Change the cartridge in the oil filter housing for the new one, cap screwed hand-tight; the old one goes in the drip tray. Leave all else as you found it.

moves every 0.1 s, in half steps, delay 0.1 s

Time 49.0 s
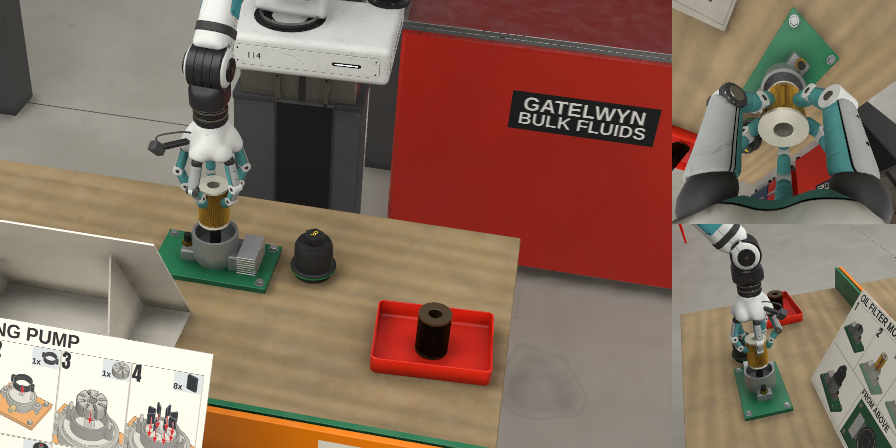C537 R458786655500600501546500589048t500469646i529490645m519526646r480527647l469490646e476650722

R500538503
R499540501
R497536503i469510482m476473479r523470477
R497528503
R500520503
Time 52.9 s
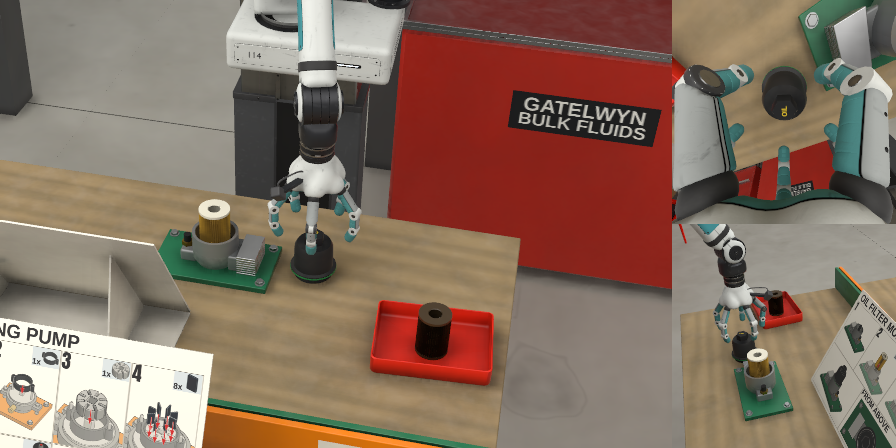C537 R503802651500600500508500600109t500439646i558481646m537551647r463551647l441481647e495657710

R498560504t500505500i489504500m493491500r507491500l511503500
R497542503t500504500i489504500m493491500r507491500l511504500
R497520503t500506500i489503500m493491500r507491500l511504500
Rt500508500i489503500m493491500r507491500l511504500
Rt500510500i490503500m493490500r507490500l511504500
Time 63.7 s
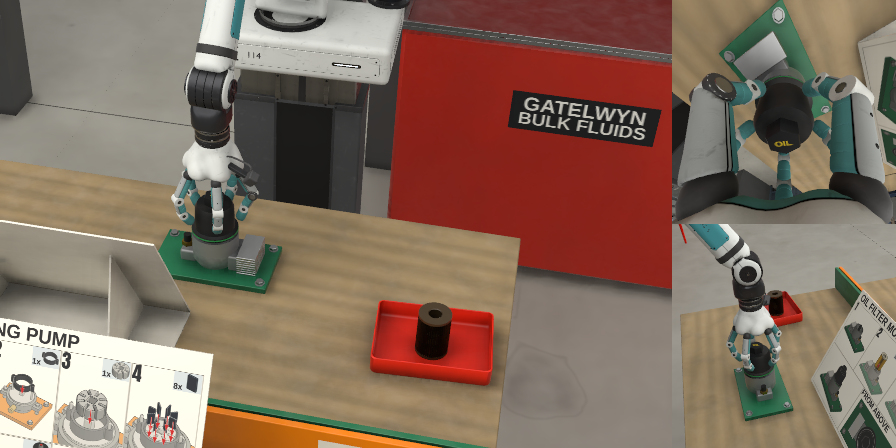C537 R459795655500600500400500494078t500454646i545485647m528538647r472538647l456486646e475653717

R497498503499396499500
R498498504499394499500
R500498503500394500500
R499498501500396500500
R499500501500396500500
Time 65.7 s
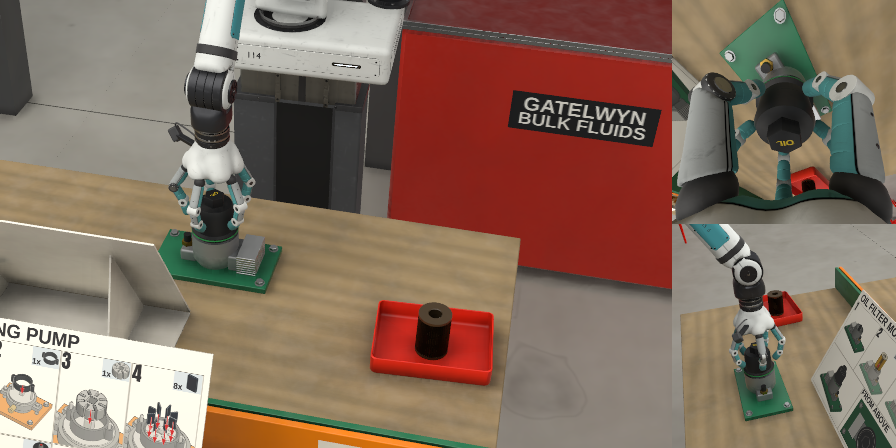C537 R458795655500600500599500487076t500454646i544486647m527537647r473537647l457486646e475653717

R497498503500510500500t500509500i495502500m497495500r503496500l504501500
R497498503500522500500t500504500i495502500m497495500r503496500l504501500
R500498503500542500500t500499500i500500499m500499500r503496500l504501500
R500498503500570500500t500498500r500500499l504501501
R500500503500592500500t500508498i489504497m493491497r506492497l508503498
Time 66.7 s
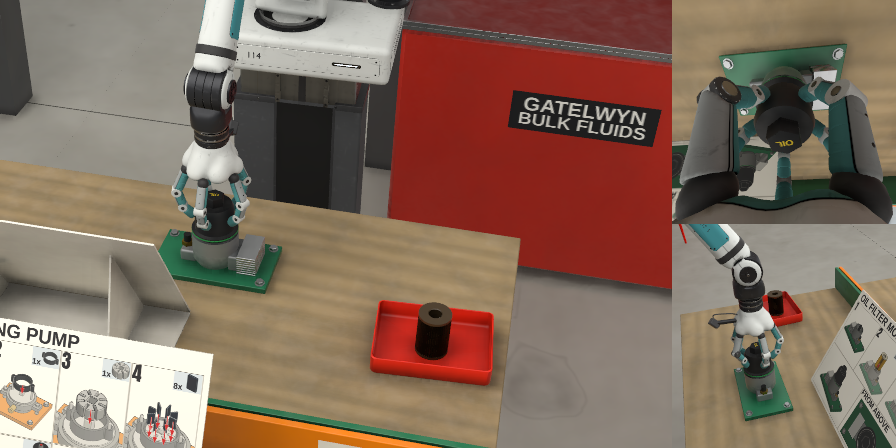C537 R458795655500600500515500401063t500460646i538488646m523532646r477531646l463488646e475653717

R499498501500606500500m474464474r526465475
R499498501500604500500m474464475l540513476
R499498501500604500500
R499498501500604500500t500532485i458512476r525465476
R499498501500604500500
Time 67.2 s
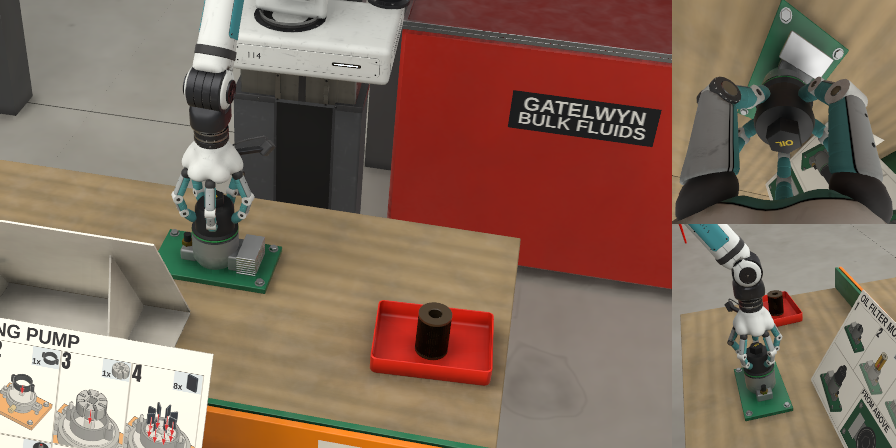C537 R458795655501600500426501432063t500460646i538488646m523532646r477531646l463488646e475653717

R499498501501604501500
R499498501501604501500
R499498501500604500500
R499498501500606500500
R499498501500606500500
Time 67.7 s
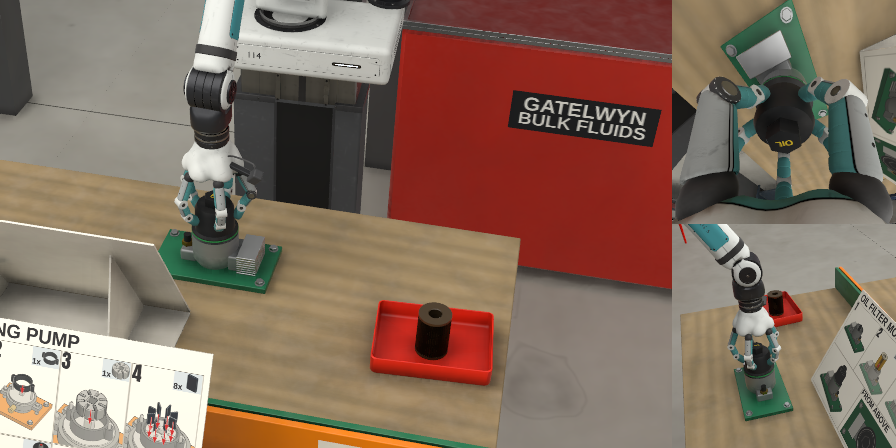C537 R458795655500600500401500513063t500460646i538488646m523532646r477531646l463488646e475653717

R499498501500604500500
R499498501500604500500
R499498501500604500500
R499498501500606500500i458511476m475464476r526466476l540514477
R499498501500606500500
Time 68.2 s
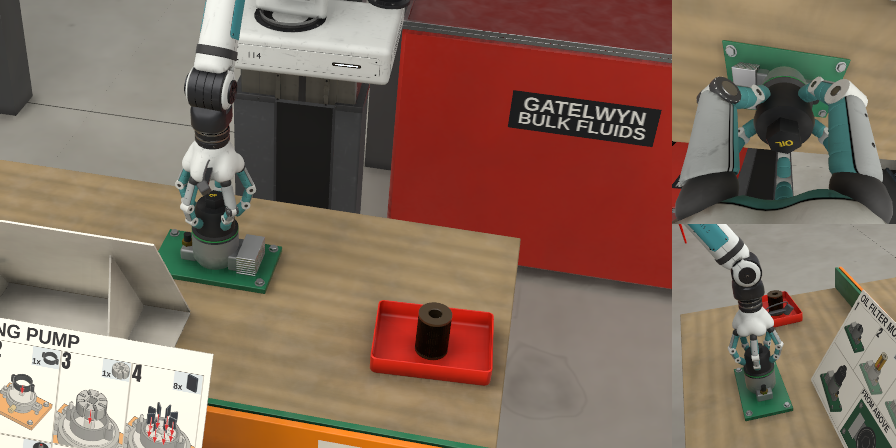C537 R459795655500600500465500594063t500460646i538488646m523532646r477532646l463488646e475653717

R499498501500590500500
R499496501500550500500
hold
hold
R499496501500498500500t500527488i463510481m478469481r522469481l535511482
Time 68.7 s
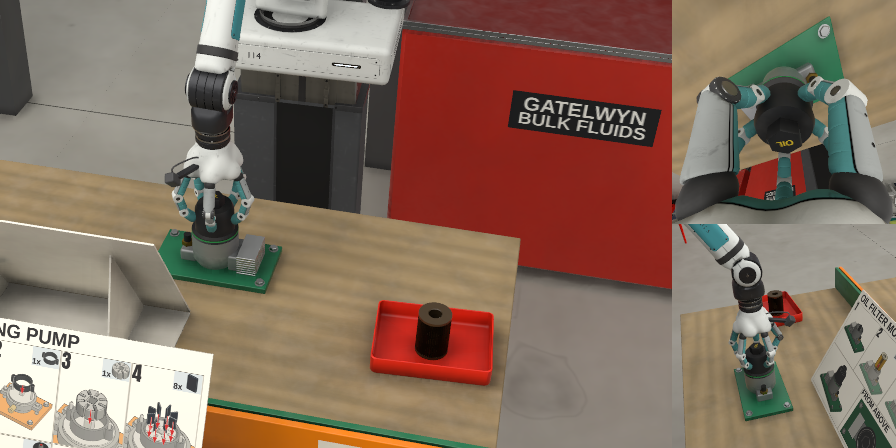C537 R459795655500600500506500600063t500460646i538488646m524532646r478532646l463489646e475653717

R499496501500496500500t500512496i483505494m490486494r510486494l516505494
Rt500499500i499500500m500500501r500500501l500501500
R499498501500496500500i500499500m501500500r500501500l499500500
Ri500499500
R498498504500494500500t500499500i500499500m500500499
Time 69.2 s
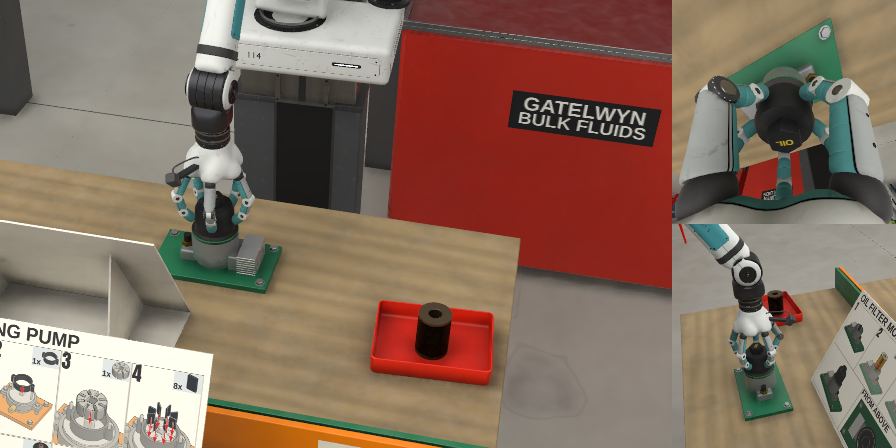C537 R459795655499600500503500600068t500458646i540487646m525534647r476534647l460488646e475653717

R498498504499478499500t500498500i501499500m501501500r500501500l499500500
R497498503499458499500t500495500i504498500m504504500r497504500l495498500
R499498501500430500500t500495500i505498500m503504500r496505500l494498500
R500498503500408500500t500497500l496498500
R500500503500398500500i502500500r499501500
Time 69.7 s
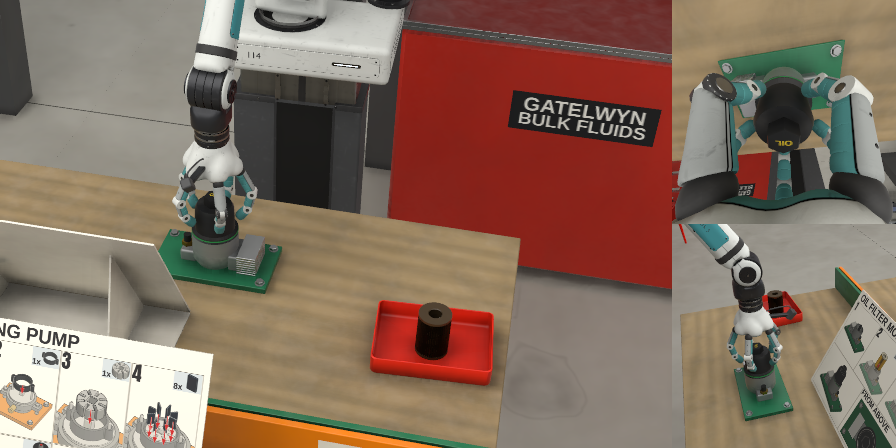C537 R458795655500600500455500589078t500453646i545485647m528538647r472538647l455486647e475653717

R498498504500396500500
R499498501500396500500
R499498501500396500500
R500500503500396500500
R500498503500396500500
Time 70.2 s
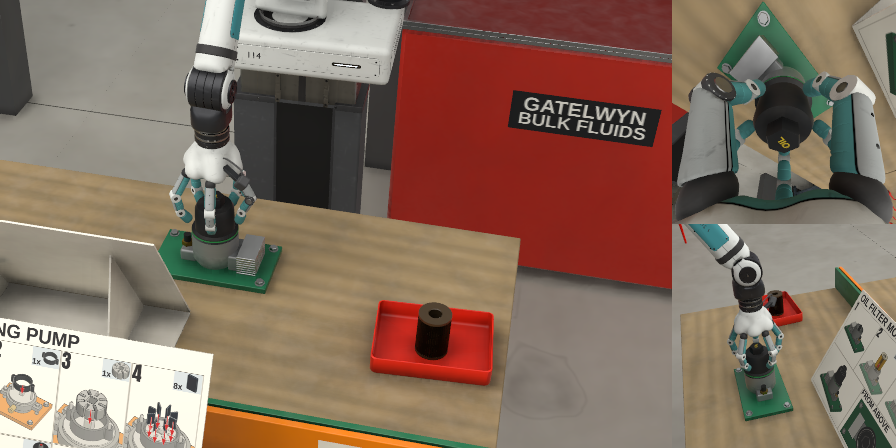C537 R458795655500600500401500513079t500453646i545486646m528538647r472538647l455485647e475653717

R499498501500396500500
R499498501500394500500
R500500503501394499500
R500498503501396499500
R499498501500396500500
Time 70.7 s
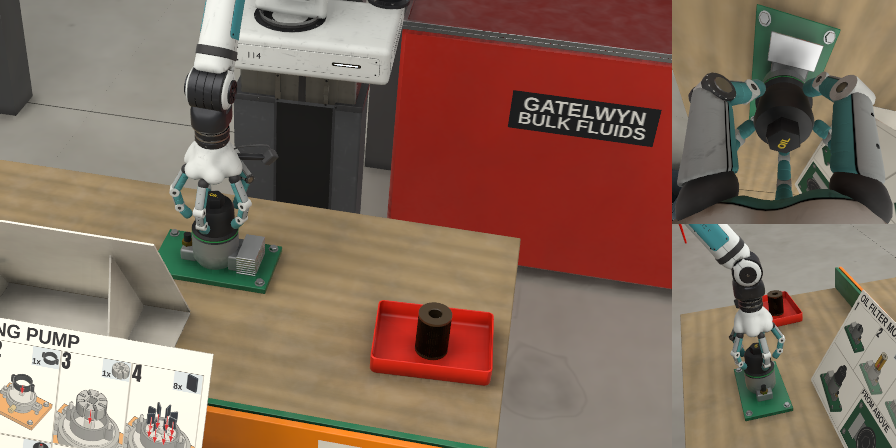C537 R459795655500600501434501425079t500453646i545486646m528538647r472538647l455485647e475653717

R497498503500396500500
R500498503500396500500
R499498501499396499500
R499498501499396499500
R500498503500396500500
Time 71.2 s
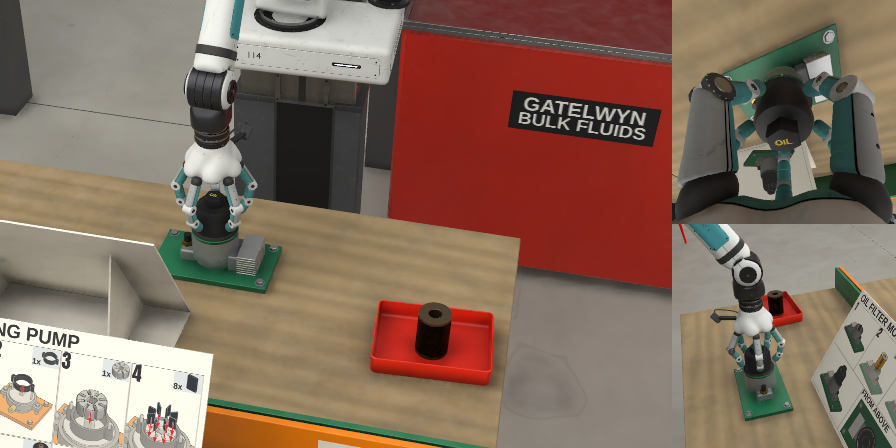C537 R458795655500600500515500401079t500453646i545486646m528538647r472538647l455485647e475653717

R500498503500396500500
R500500503500396500500
R499500501500396500500
R499498501500394500500
R499498501500410500500
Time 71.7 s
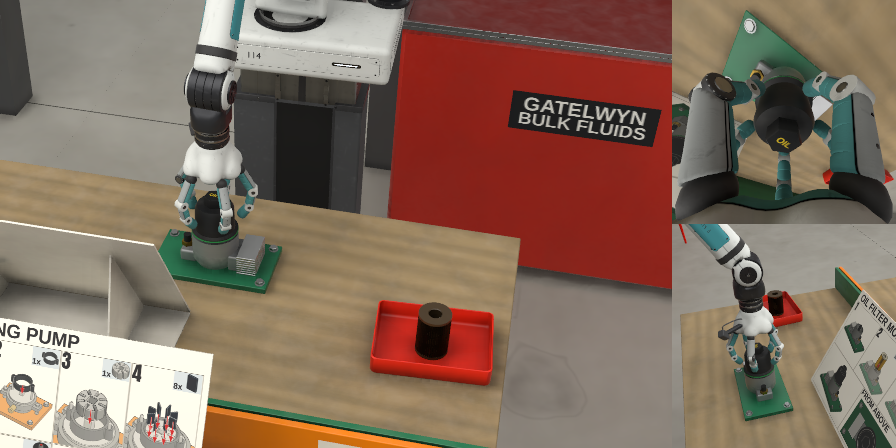C537 R458795655500600501594500466079t500453646i545486646m528538647r472538647l455485647e475653717

R500498503500450500500
hold
hold
Rt500501500i499500500m499499500r500499500l501500500
R497498503499504501500t500504500i496501500m497496500r503496500l504501500
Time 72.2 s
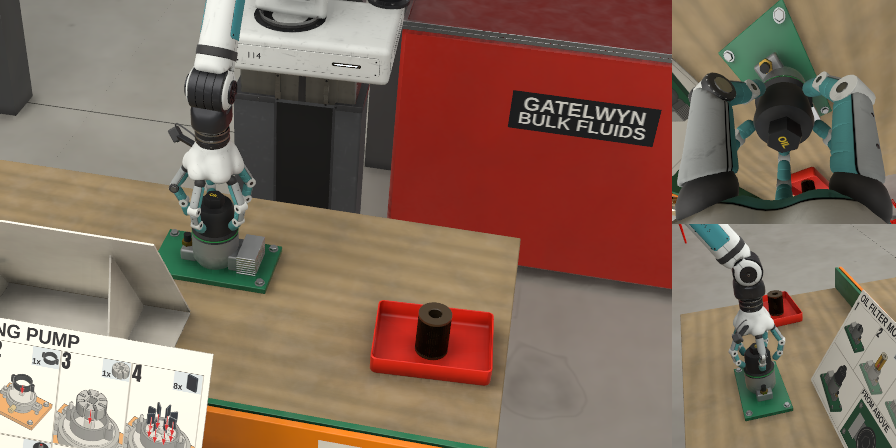C537 R459795655500600501599500488078t500453646i545486646m528538647r472538647l455485647e475653717

R497498503500506500500t500507500i492502500l507503500
R500498503499508499500t500505500i495501500m497496500r503496500l505502500
R500500503499522499500t500504500i495501500m497496500r503496500l505502500
R499498501500542500500t500499500i500501500m497496500r503496500l501500500
R499500501500570500500t500506499i492503498m494493498r505492498l509503498
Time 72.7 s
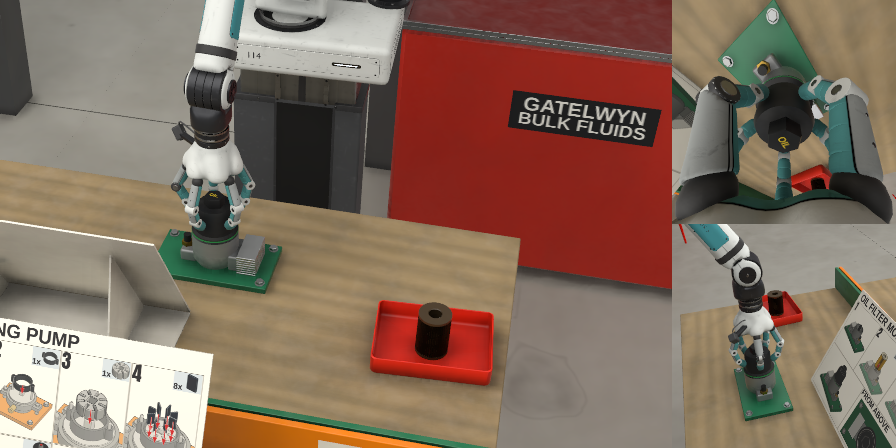C537 R458795655500600500595500470068t500459647i539487647m525534647r476534647l460487647e475653717

R499500501500592500500t500519493i474509489m483478489r516478489l526508489
R499500501500602500500t500531485i459514477m474466477r524466477l540513477
R499498501500604500500t500533483i457515473m473464473r526463473l543514473
R499498501500606500500t500532484i458514474r526464475l542513475
R499496501500606500500i458514474r526464474l542513474
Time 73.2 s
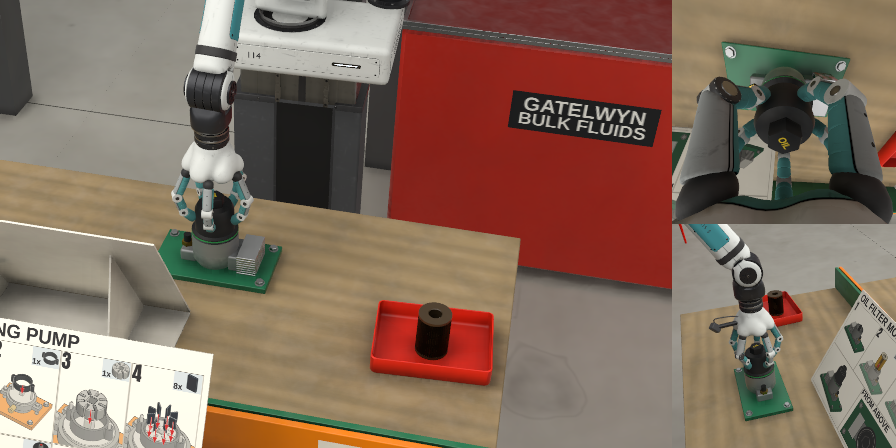C537 R458796655500600500543500410063t500461646i537487646m524532646r477532646l463488646e475653716

R499496501500604500500m472464474
R499496501500604500500
R499496501500604500500
R499496501500604500500
R499496501500604500500
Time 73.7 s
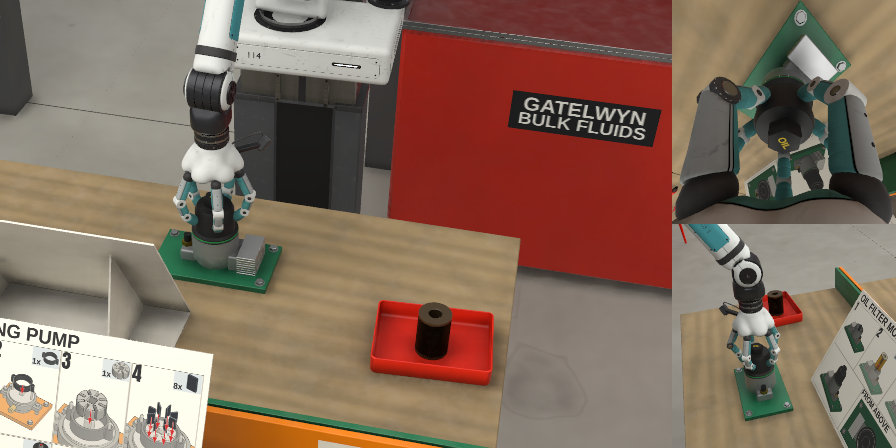C537 R458796655500600500441500419063t500461646i537487646m524532646r477532646l463488646e475653716

R499496501500606500500
R499496501500606500500
R497496503500604500500
R497496503500604500500
R497496503500604500500
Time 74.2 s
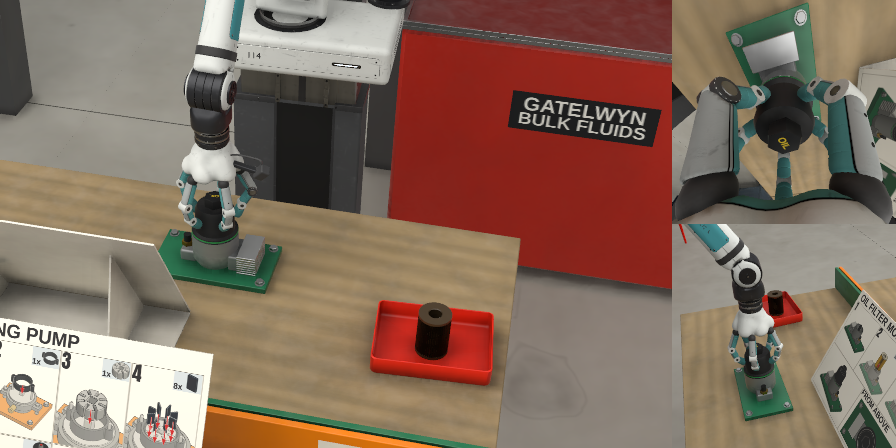C537 R459796655500600500400500504063t500461646i537487646m524532646r476532646l463488646e475653717

R497496503500604500500
R497496503500604500500
R497496503500604500500
R497496503500606500500
R497496503500606500500i458514474r528465474
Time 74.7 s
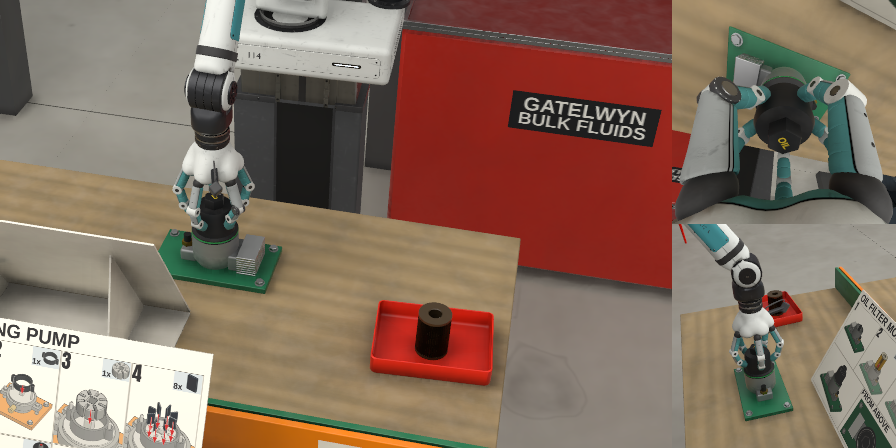C537 R459796655500600500447500585063t500461646i537487646m524532646r476532646l463488646e475653716

R497496503500606500500
R497496503500590500500
R497496503500550500500
hold
hold
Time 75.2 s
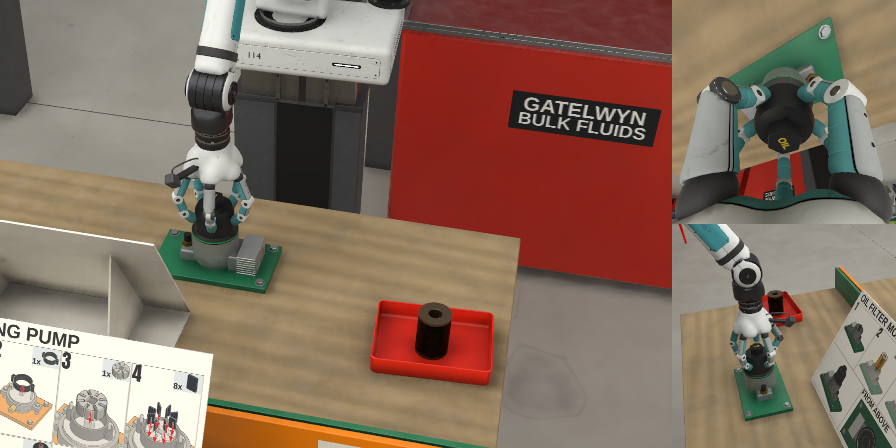C537 R458796655500600500506500600063t500461646i537487646m524532646r477532646l463488646e475653716

R498496504500498500500t500527487i463512479m475469479r524469479l537512479
R498496504500496500500t500512496i483506494m489485494r511486494l517505494
Rt500499500i499500500m500500501r500500501l500500501
R497496503500496500500i501500500m501500500l499500500
R497498503500496500500r500501500
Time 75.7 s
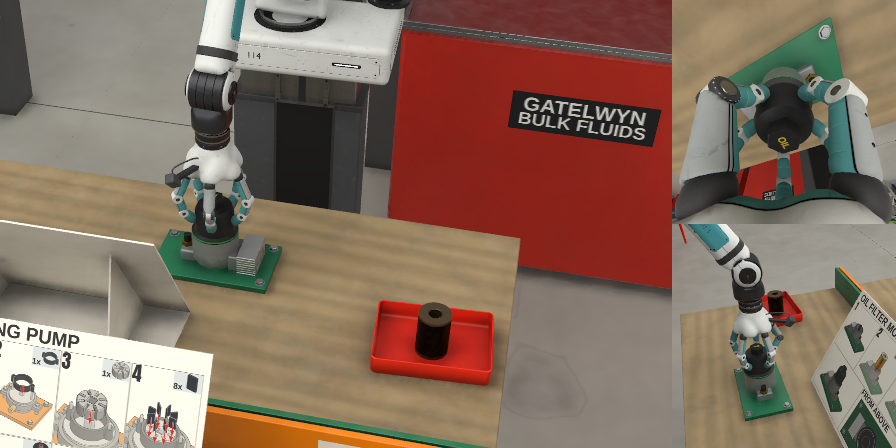C537 R458796655500600500504500600067t500459646i539487646m525533647r475534647l460487647e475653717

R499498501500492500500t500500499m500500499
R500498503500478500500t500499500i501499500m501501500r500501499l499500500
R500498503500458500500t500495500i505498500m503504500r498504499l496499500
R498498504500430500500t500494501i506498500m503504500r498505500l495499500
R499498501500408500500t500496501i504499500m502503500r498503500l496499500
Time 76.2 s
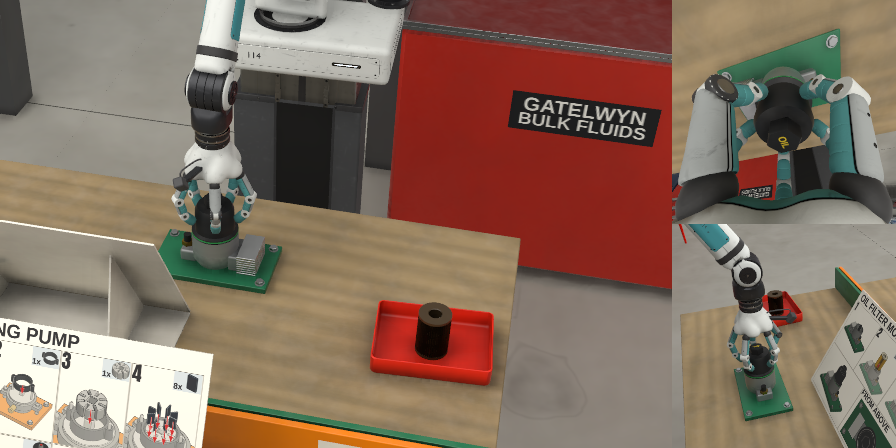C537 R458796655500600500472500596075t500454646i543486646m527537647r473537646l457486646e475653717

R499500501499398499500
R500500503500396500500
R498498504500396500500
R499498501501396499500
R499498501501396499500
